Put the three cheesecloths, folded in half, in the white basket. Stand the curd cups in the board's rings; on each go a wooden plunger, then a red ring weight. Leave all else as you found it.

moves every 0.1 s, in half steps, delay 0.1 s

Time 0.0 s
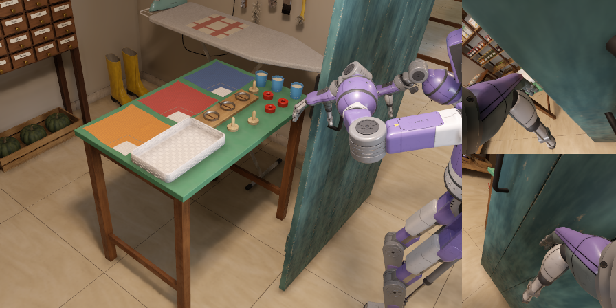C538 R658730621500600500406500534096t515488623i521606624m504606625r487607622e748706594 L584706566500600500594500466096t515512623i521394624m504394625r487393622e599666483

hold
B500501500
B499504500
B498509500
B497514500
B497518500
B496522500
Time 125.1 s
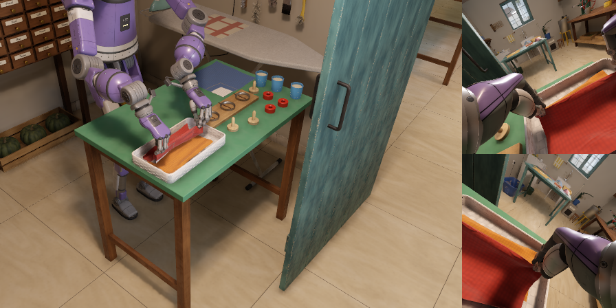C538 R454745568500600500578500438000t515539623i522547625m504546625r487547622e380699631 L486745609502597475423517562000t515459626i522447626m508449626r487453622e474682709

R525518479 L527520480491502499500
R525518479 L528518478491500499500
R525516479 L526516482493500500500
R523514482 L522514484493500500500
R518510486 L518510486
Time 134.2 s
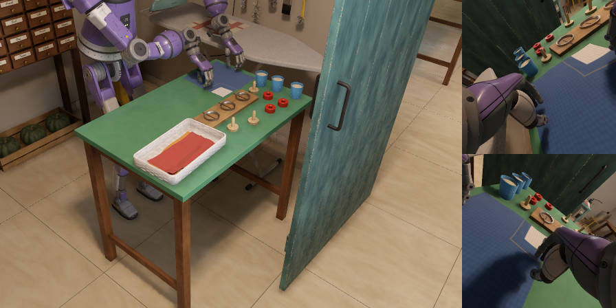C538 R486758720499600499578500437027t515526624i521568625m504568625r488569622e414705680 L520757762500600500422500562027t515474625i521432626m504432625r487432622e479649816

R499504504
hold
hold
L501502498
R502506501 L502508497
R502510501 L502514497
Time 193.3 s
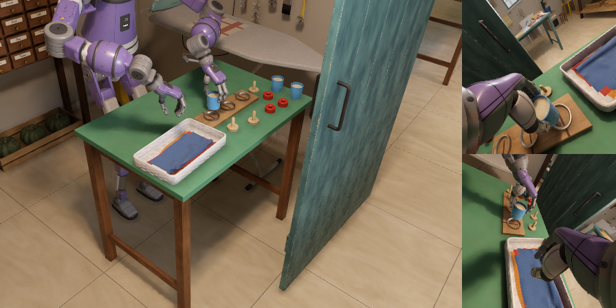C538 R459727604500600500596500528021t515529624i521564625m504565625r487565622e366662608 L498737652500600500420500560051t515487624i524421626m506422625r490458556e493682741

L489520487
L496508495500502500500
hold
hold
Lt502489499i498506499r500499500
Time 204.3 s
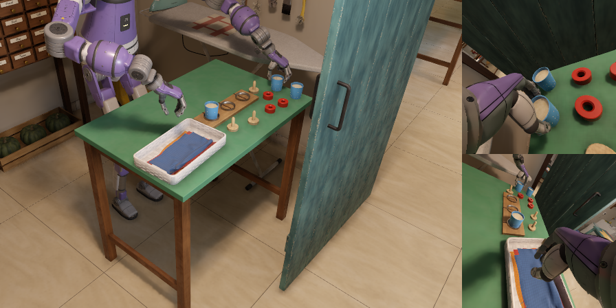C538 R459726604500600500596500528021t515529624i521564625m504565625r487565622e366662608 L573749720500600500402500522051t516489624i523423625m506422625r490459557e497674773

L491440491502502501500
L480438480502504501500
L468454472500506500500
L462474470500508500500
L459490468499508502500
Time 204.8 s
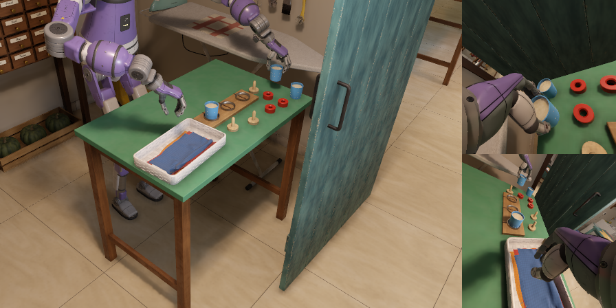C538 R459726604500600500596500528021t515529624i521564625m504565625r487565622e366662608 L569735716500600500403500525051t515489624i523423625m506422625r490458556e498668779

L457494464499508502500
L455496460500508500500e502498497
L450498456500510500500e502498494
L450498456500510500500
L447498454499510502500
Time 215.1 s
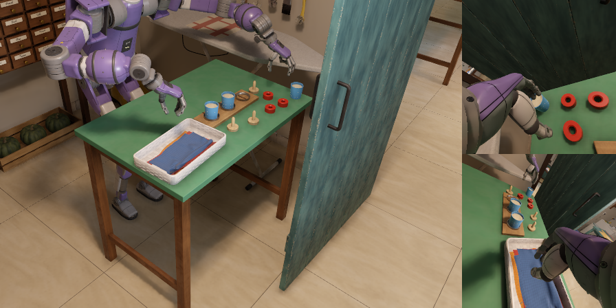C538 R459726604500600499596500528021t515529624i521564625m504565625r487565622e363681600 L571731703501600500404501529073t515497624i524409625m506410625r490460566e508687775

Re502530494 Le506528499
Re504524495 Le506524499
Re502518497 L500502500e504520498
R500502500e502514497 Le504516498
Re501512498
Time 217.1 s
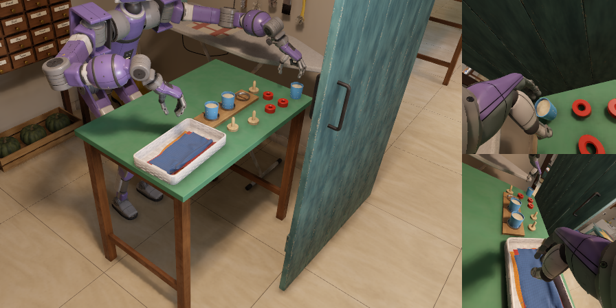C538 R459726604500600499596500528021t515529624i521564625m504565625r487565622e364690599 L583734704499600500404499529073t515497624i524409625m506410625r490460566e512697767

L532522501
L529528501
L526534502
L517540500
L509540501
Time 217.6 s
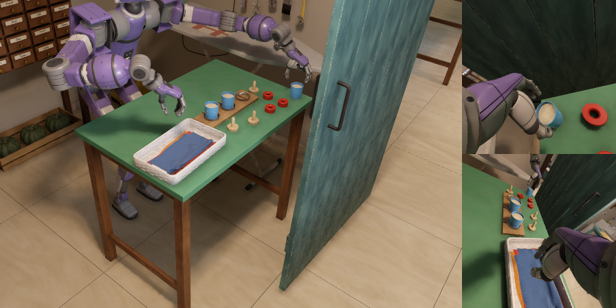C538 R459726604500600499596500528021t515529624i521564625m504565625r487565622e364690599 L593741705499600500404500529073t515497624i524409625m506410625r490460566e513699761

L503540500
L500536500
L500528500
L500520500
L500512500
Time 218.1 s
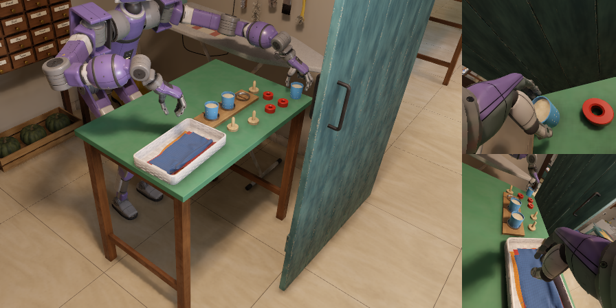C538 R459726604500600500596500528021t515529624i521564625m504565625r487565622e364690599 L594750705500600500404500529073t515497624i524409625m506410625r490460566e512703759

hold
hold
Lt500497500i500503500m500503500
Lt500495500i500505500m500505500
Li500506500
Lt500495500i500505500m500505500
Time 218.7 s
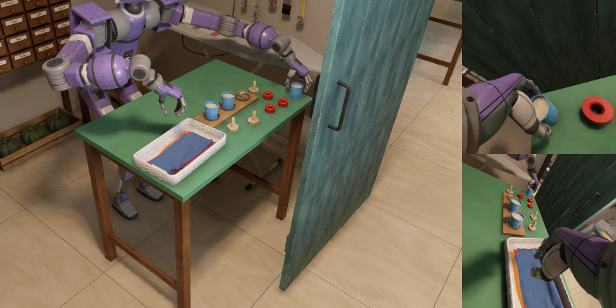C538 R459726604500600500596500528021t515529624i521564625m504565625r487565622e364690599 L594752705500600500404500529066t515494624i524413625m506413625r490460566e512703759

Lt500496500i500505500m500505500
Lt500496500i500505500m500505500
Lt500496500i500505500m500505500
Lt500496500i500505500m500505500
Lt500501500i500505500m500505500
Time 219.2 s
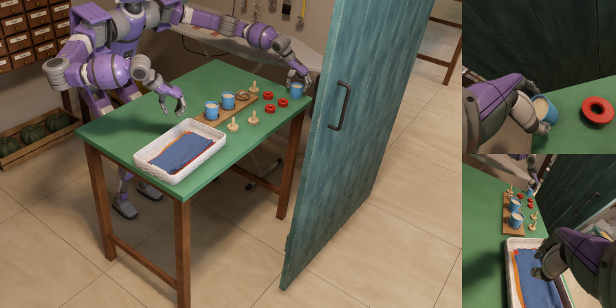C538 R459726604500600500596500528021t515529624i521564625m504565625r487565622e364690599 L594752705500600500404500529054t515489624i524420625m506420625r490460566e512703759

Lt500499500i500501500m501500500
Lt500493500i500501500m500501500r500500499
Lt500487499i500503499m500502499r500500497
Lm500504499
Li499506500m500505499r500500497
L500500500t501490499m500506499r500500497
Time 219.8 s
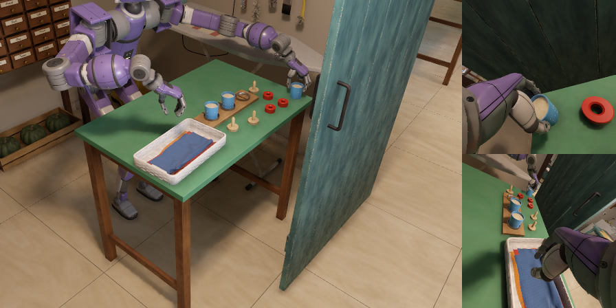C538 R459726604500600500596500528021t515529624i521564625m504565625r487565622e364690599 L594752705500600500404500529051t515487624i524421625m506421625r490460563e512703759

hold
Lr500500497
hold
Lr500499497
L500498500
L500486500
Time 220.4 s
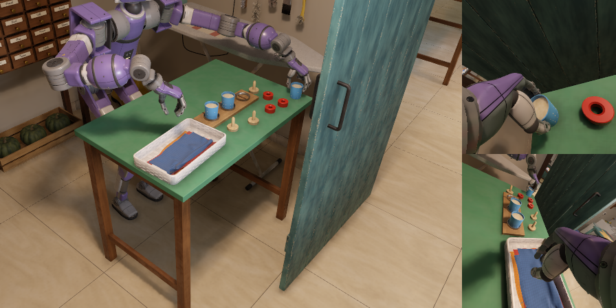C538 R459726604500600500596500528021t515529624i521564625m504565625r487565622e364690599 L594752705500600500404500529051t515488624i524422626m506422625r490459558e512703759

L498470499502500501500t501489499r500499499
L497452498
L491446499e503474510
L475448494r500499499
L458454489500502500500
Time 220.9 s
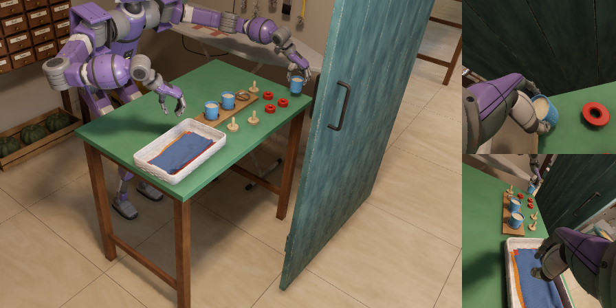C538 R459726603500600500596500528021t515529624i521564625m504565625r487565622e364690599 L593743705499600500404499529051t515488624i524422626m506422625r490458557e512700760

L449472488500504500500
L447484488500506500500
L443492486500506500500
L442494485500506503500
R500500500 L440496484500506503500
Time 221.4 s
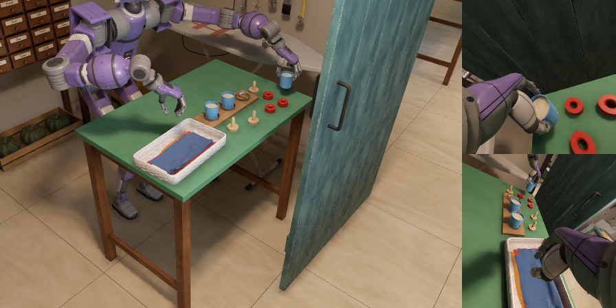C538 R459726604500600500596500528021t515529624i521564625m504565625r487565622e364689599 L580736702500600500405500532051t516488624i524422626m506422625r490457556e511698769

L439498482499506502500
L437498484500506500500
L437496484500506500500
L439498485e497494515
L439498485499506502500
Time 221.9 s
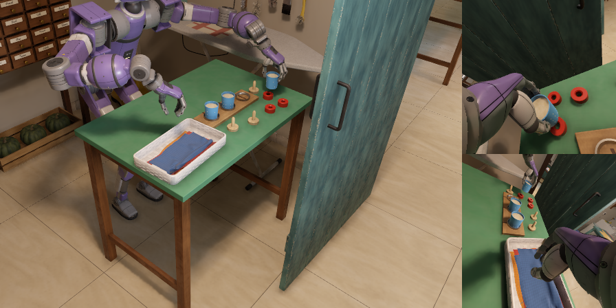C538 R459726604500600500596500528021t515529624i521564625m504565625r487565622e364689599 L563736697500600500407500537051t516488624i524422626m506422625r490457556e509699774

L436500486500506503500
L435504487502506501500
L435504487500506500500
L438506487499508502500
L442508487
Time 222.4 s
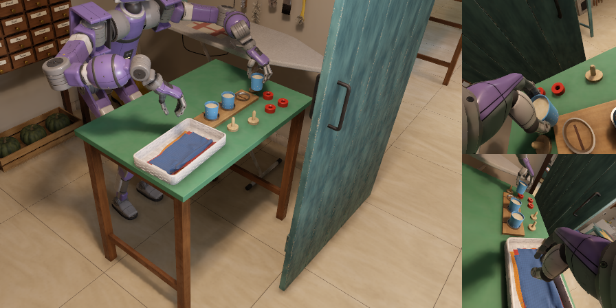C538 R459726604500600500596500528021t515529624i521564625m504565625r487565622e364690599 L545736693500600500410500543051t516488624i524422626m506422625r490457556e508699778

L447510488502506501500
L454518491500506500500
L465524494500506500500
L477526498
L485524497
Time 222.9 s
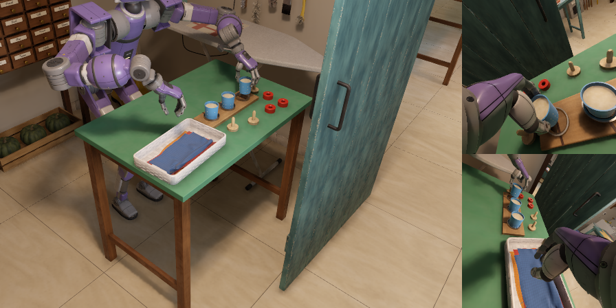C538 R459726604500600500596500528021t515529624i521564625m504565625r487565622e364690599 L532741691500600500412500547051t516488624i524422626m506422625r490457556e507701778

L492514497
hold
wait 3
L500500500
L500504503500502500500
L500506503
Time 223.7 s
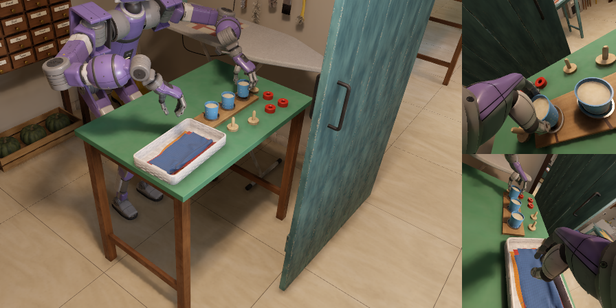C538 R459726604500600500596500528021t515529624i521564625m504565625r487565622e364690599 L531744691500600500412500547051t516488624i524422626m506422625r490457556e507703778

L499508502
L500510500
L500512500
L500510500
L500510500
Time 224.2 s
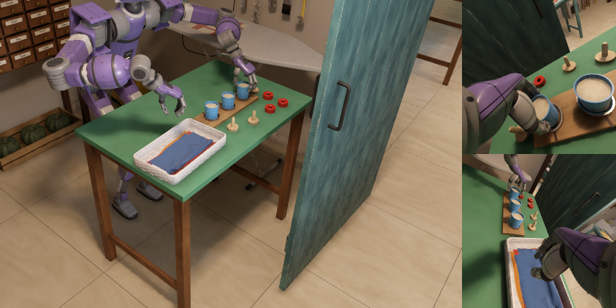C538 R459726604500600500596500528021t515529624i521564625m504565625r487565622e364690599 L531746691500600500412500548051t516488624i524422626m506422625r490457556e507703779

L500508500
L500506500
L500504500
hold
L500498500
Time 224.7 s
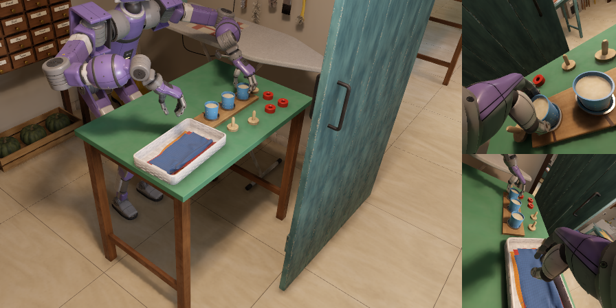C538 R459726604500600500596500528021t515529624i521564625m504565625r487565622e364690599 L531748691500600500412500548051t516488624i523422626m506422625r490457556e506704779

hold
L500500500
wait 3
Lt500495500i500503500m500502500
Lt500499500i500500501m500501500
Lt500501500i500499500m500499500
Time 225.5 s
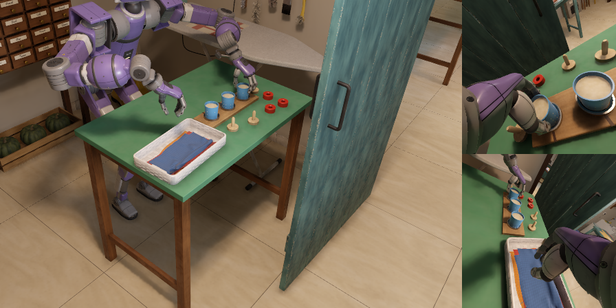C538 R459726604500600500596500528021t515529624i521564625m504565625r487565622e364690599 L531748691500600500412500548052t515488624i524422626m506422625r490457556e506704779

Lt500501500i500498500m500498500
Lt500502500i500497499m500497500
Lt500503500i500497500m500497500
Lt500508500i500491500m500491500r500502504
Lt500506500r500501505
Lr500501505
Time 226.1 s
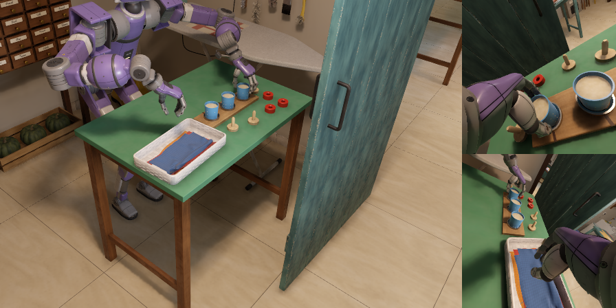C538 R459726604500600500596500528021t515529624i521564625m504565625r487565622e364690599 L531748691500600500412500548065t515495625i524414626m506414625r490458558e506704779

Li500498499r500501506
Lm500499500
Lr500501504
Lt500499500
hold
hold
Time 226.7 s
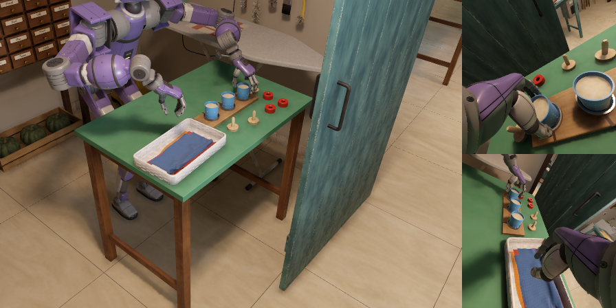C538 R459726604500600500596500528021t515529624i521564625m504565625r487565622e364690599 L531748691500600500412500548071t515496624i524410625m506411625r490460566e506704779

L500482500
L500462500498500499500
L500452503
L504456505
L502474504
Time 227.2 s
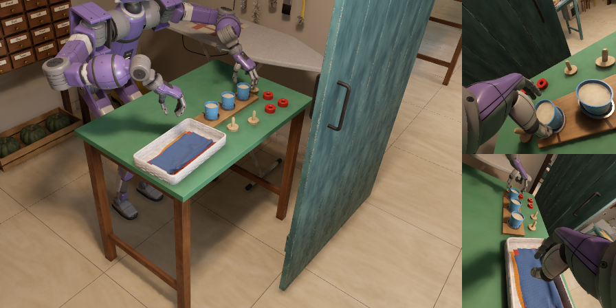C538 R459726604500600500596500528021t515529624i521564625m504565625r487565622e364690599 L531741691500600500412501548071t515496625i524410625m506411625r490460566e507702779

L502490501
hold
hold
L504500508500498500500t500498500i500504500m500503500
L510498517t500492500i500510500m500508500
L517496525500496500500t500488500i500513500m500512500
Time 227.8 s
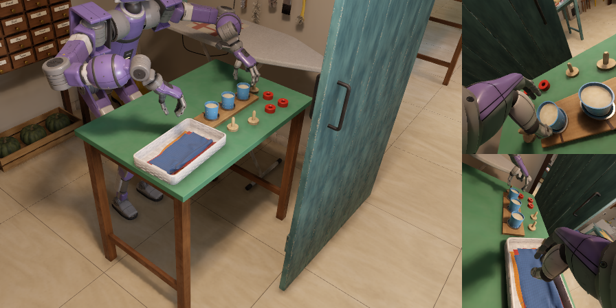C538 R459726603500600500596500528021t515529624i521564625m504565625r487565622e364690599 L532738692500600500412500548070t515496625i524411625m506411625r490460566e507701780

L520496530t500489500i500513500m500512500
L521498533500496500500t500490500i500511500m500512500
L521500533500496500500t500491500i500505500m500505500
L522500534502496501500t499497500i500503500m500505500
L522500534502496501500t499497500
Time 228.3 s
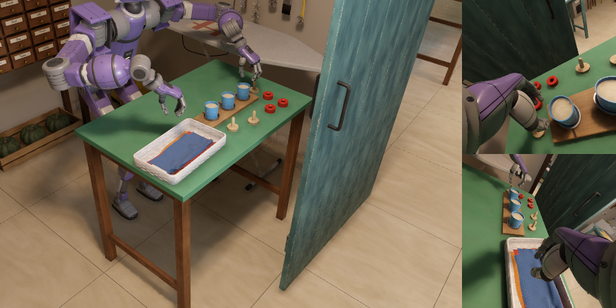C538 R459726604500600500596500528021t515529624i521564625m504565625r487565622e364690599 L537737700500600500411500545037t516480625i524429625m506428625r490460566e505698786

L521504535500496500500
L524506538500496500500t501493499i500504500m500504499r500500498
L523508537500496500500t500498500i500501500m500501500r500500501
L519512529500496500500m500499500r500500501
L511516518i500498500r500500501
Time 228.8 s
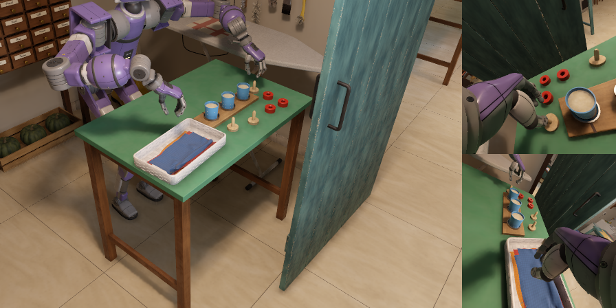C538 R459726604500600500596500528021t515529624i521564625m504565625r487565622e364690599 L543738710500600500409500541028t515475624i524432625m506432625r490460565e501694793

L509520511500498500500t500501500
L504520505
L502518501
L500512500
hold
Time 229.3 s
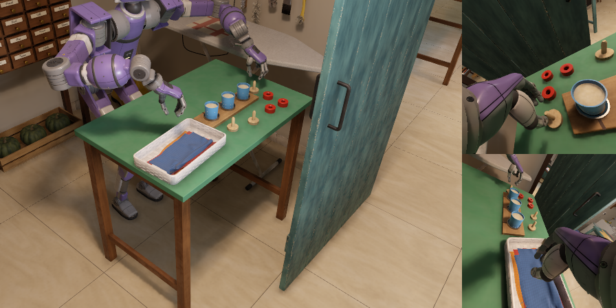C538 R459726604500600500596500528021t515529624i521564625m504565625r487565622e364690599 L545743713500600500408500540031t515476624i524430625m506430625r490460566e500694795

hold
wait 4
L500504500
L500510500
L500516500
L500518500
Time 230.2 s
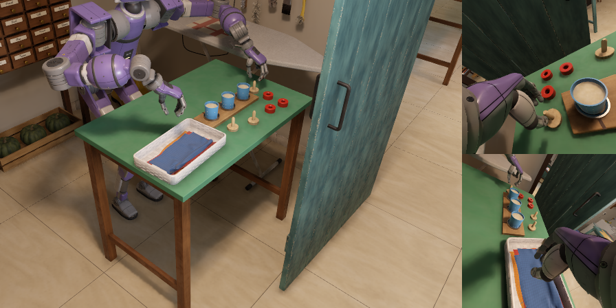C538 R459726604500600500596500528021t515529624i521564625m504565625r487565622e364690599 L545744713500600500408500540032t515476624i524430625m506430625r490460566e500695795

L500520500
L500520500
L500518500
L500516500
L500514500
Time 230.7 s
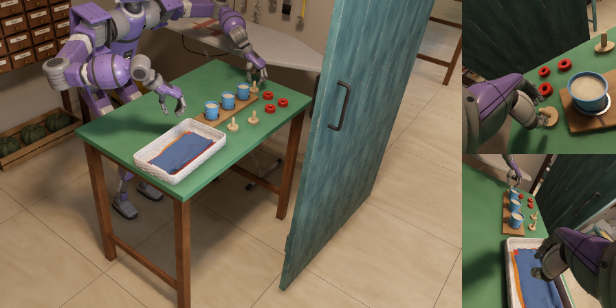C538 R459726604500600500596500528021t515529624i521564625m504565625r487565622e364690599 L545750713500600500408500540032t515476624i524430625m506430625r490460566e500696795

L500510500
hold
hold
hold
Lt500494500i500504500m500505500
hold
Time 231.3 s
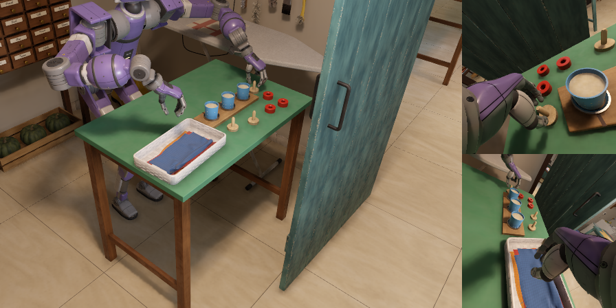C538 R459726604500600500596500528021t515529624i521564625m504565625r487565622e364690599 L545752712500600500408500540031t515476624i524430625m506430625r490460566e500697795

Li500504500m500505500
Lt500495500i500505500m500505500
Lt500496500m500505500
Lt500496500i500505500m500505500
Lt500495500i500505500m500505500
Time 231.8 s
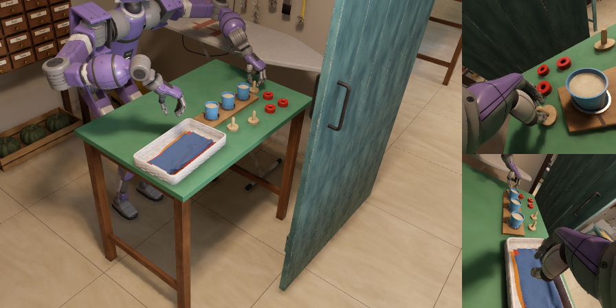C538 R459726604500600500596500528021t515529624i521564625m504565625r487565622e364690599 L545752712500600500408500540015t515468625i524437625m506439625r490460566e500697795

Lt500495500i500505500m500505500
Lt500495500i500505500m500505500
Lt500500499i500505500m500500499
Lt500500499
Lt500493498i499501499m500503499
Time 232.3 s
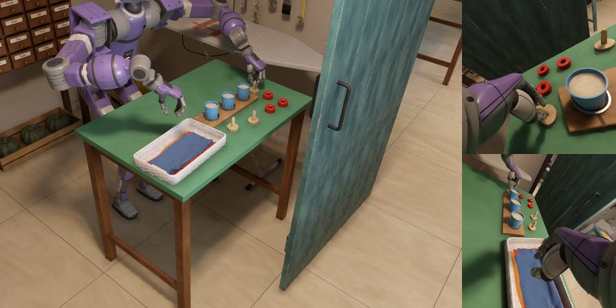C538 R459726604500600500596500528021t515529624i521564625m504565625r487565622e364690599 L545752712500600500408500540008t515466625i524444626m507442625r490460566e500697795

Lt501488497i499501499m500506499r500500497
Lt501490498m500505499
Lt501492498i499503499r500500497
Lt500493498m499505498r500500497
Lr500500497
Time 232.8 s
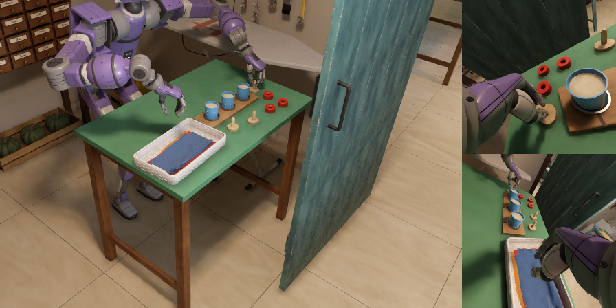C538 R459726604500600500596500528021t515529624i521564625m504565625r487565622e364690599 L545752713500600500408500540006t516464625i524443626m507443626r490460563e500697795

hold
Lr500499498
hold
hold
L500490500
L500476500
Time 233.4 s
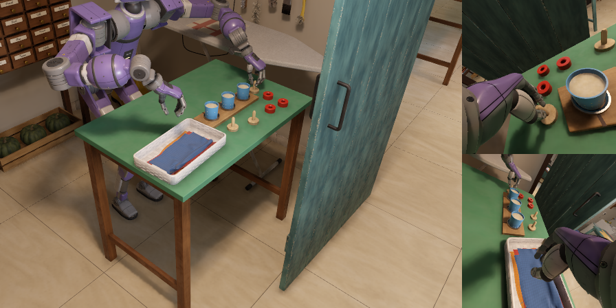C538 R459726604500600500596500528021t515529624i521564625m504565625r487565622e364690599 L545752713500600500408500540006t516464625i523443626m506443626r490459559e500697795

L500462500
L500454500
L500452500e503482500
L498450499
L496448495
